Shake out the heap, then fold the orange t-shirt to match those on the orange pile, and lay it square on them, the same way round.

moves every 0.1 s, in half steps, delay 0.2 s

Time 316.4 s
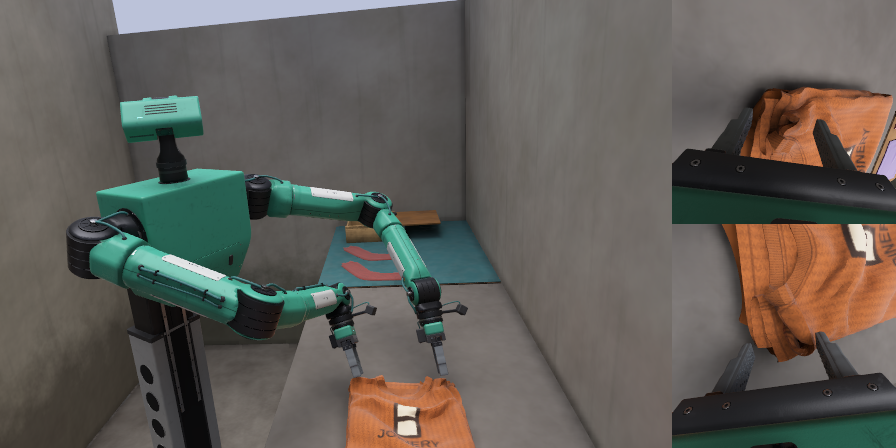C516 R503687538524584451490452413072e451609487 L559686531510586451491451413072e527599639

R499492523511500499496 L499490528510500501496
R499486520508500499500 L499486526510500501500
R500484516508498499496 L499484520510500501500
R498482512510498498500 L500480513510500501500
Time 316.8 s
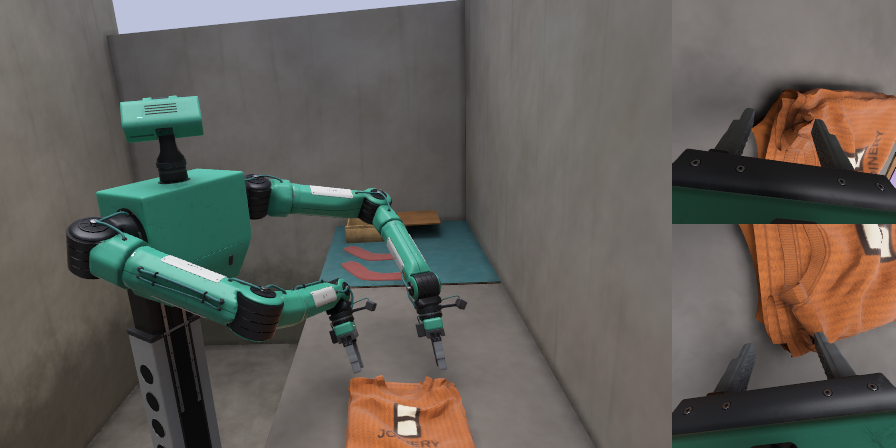C516 R504685543524587457490458410068e451610487 L559685537510590458491458410068e527596641

R498480506511500499500 L499478507511500499495
R499474502511502499500 L496474502511500499500
R498470499511500499494e498486477 L496470499511502499497
R497464497511500499500e498482472 L497464497511502499500
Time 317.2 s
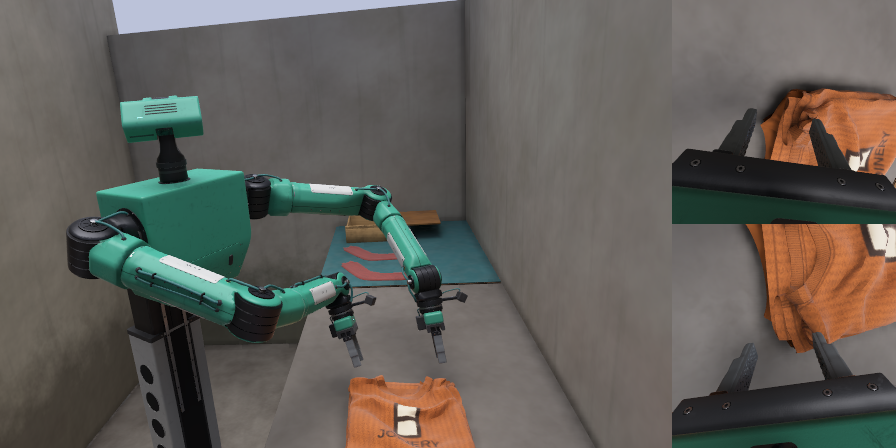C516 R504681546525590464490465407065e450609485 L559681540510593465490466407063e527593642

R497458497513500500497e496484471 L497458497513500500497
R497456495512502502500e495486472 L497454495513500500500
R496454492512502502497e495484472 L496452492511500499497
R496452492512500502500 L496450492511500499500
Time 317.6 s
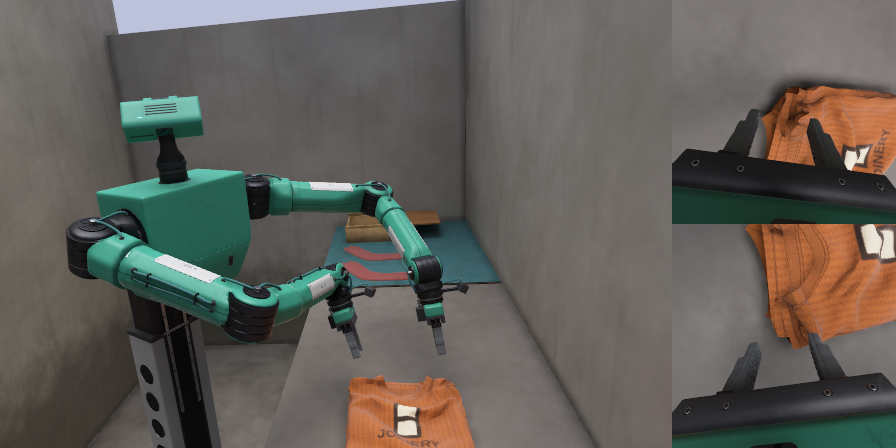C516 R504675545525592471490473404056e450606479 L559675540510595472490473404057e529590639

R498450490512500502497 L495450490511500499497
R496450489512502502500 L495450488511500499500
R495456488512502502500 L495454488510500501500
R496472492 L496472492507500501500
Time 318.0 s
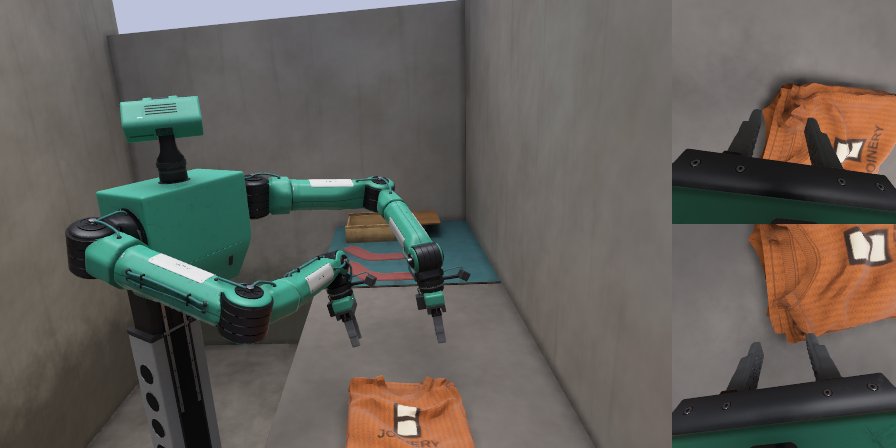C516 R504663543523595480489482402050e448602473 L559663537511598481489482402051e530585636

hold
L497498500
hold
R497500500 L497500500498500499500
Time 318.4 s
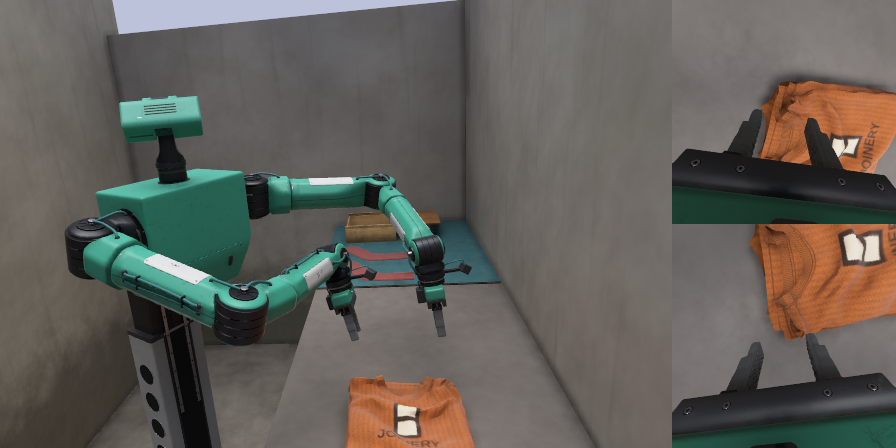C516 R504658542523596484489486402050e447601469 L559658536510598485489486402051e531582633

R496510499492500501500 L494510498492500501500e499502504
R496520499485498503500 L493522499485500503500e496512515
R497522500482498503500 L494526500482500503500
R497522500482500500500 L494528500482500500500
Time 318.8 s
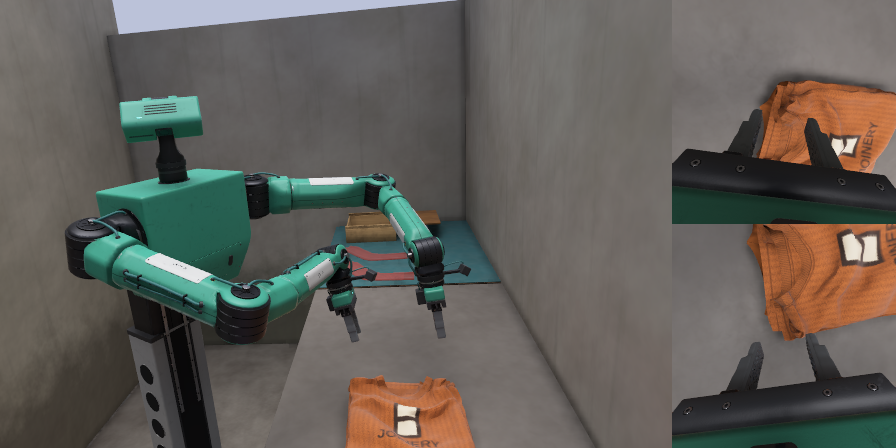C516 R504660542522595480489482402050e448601470 L559660536510598481489482402051e531582634

R496524499482500500500 L493526496482500500500
R496522499483500501500 L491526498482500503500
R496522499482500503500 L491526498482500503500
R497522500480500502500 L493526499480500502500
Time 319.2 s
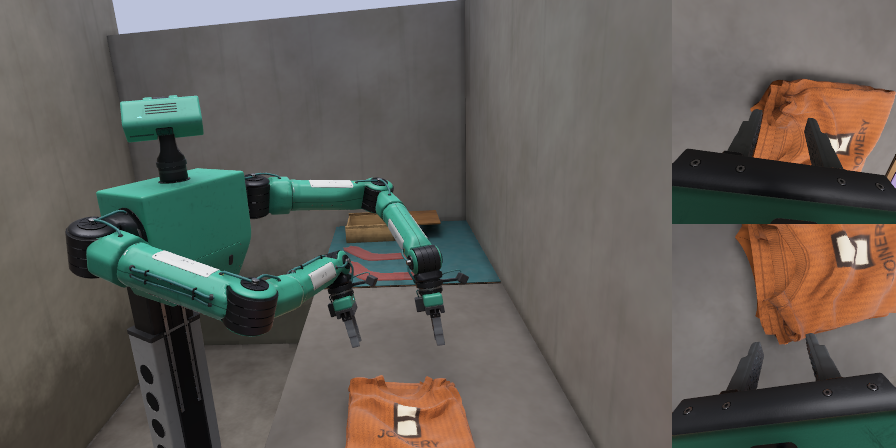C516 R504666542521592467490468406050e450601477 L558667536508594468490469405051e529586639

R497522500482500500500 L493526499480500502500
R496522502483500501500e510502537 L493526499482500503500
R497522500482500503500 L491524498482500503500
R498520499483500501500 L493522499483500501500
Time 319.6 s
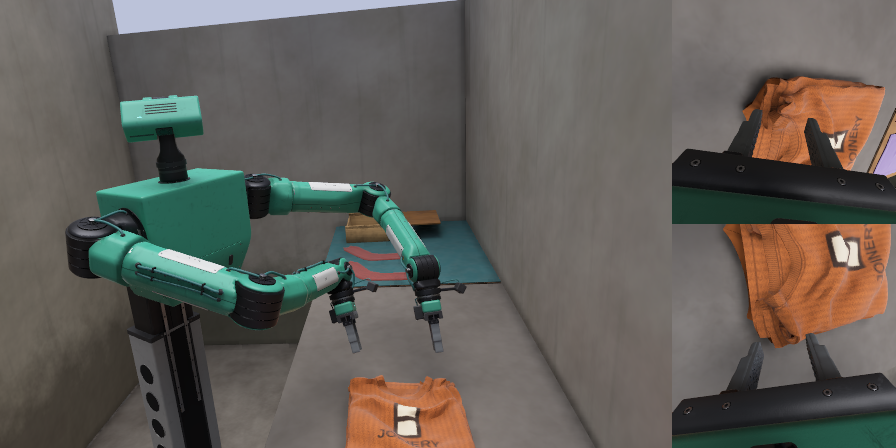C516 R504671542520587455491456411050e453602485 L557673536507589455491456411051e527591644

R497510500490500499500 L497514500489500501500
R496502499
R496498499500500500500
hold
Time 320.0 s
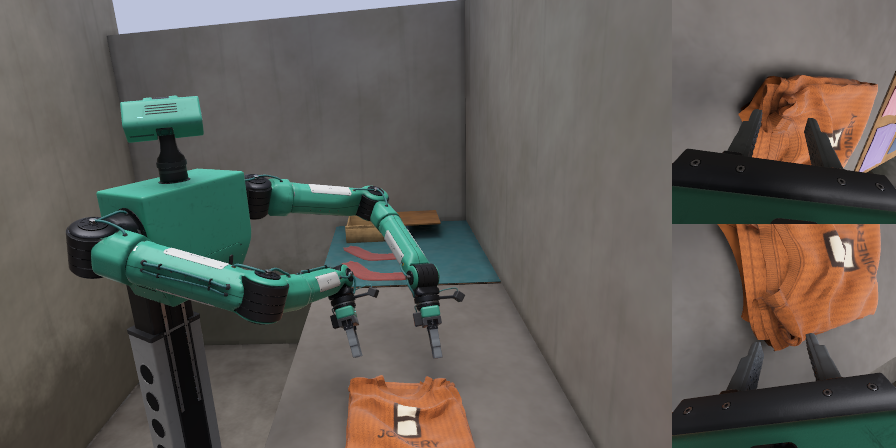C516 R504675542519582446491447416050e454603492 L556677536505584446492447416051e525595647

hold
hold
R498508490507500501503 L495504490507500498503
R498520480516500500506 L494510479515500497506
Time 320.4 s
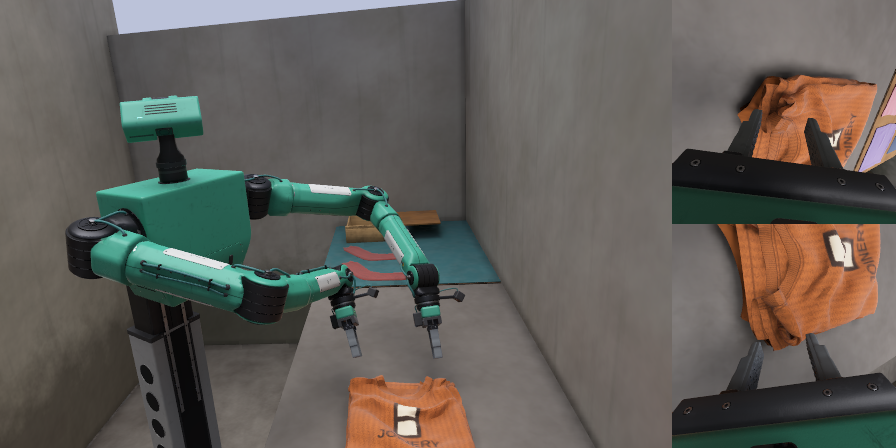C516 R504675542519582446491447416050e454603492 L556677535505584446492447416051e525595647

R498524475520502501500 L495512472520500498500
R498522477520502501504 L495512475520502498503
R498522480518502500500 L495512478520502498500
R498522480517502499500 L496512480518500497500
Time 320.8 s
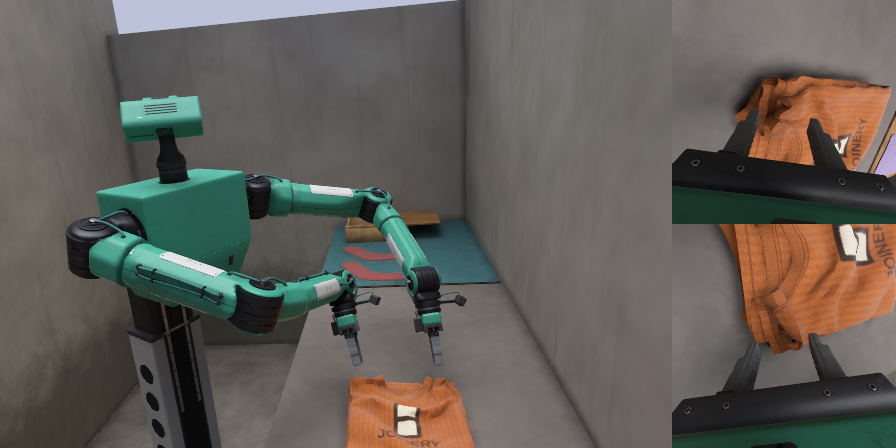C516 R504679538517588456491456410060e452605485 L556680531506589456491456411060e527595640

R497520485514500499500 L496514483515498497500
R496520486511500499500 L496518486510500498500
R495520488508500499500 L495518488507500498500
R496520489507500498500e492506485 L495518488508500499500
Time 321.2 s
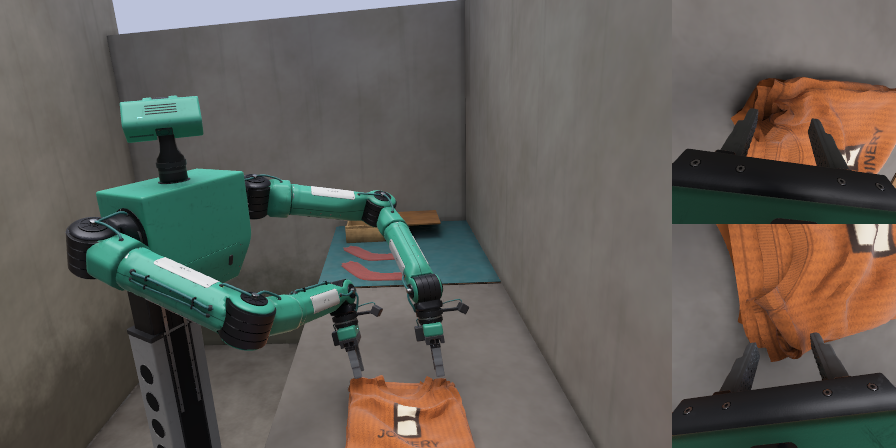C516 R504684535517592466490467406060e448608477 L555684527507594467490468406060e530596630

R496520489507500498500 L496518489508500499500
R498518487506500500492 L496516489507500498493
R496512492 L496510492e501502480
R497504495500500500492 L497502495500500500491e501498490
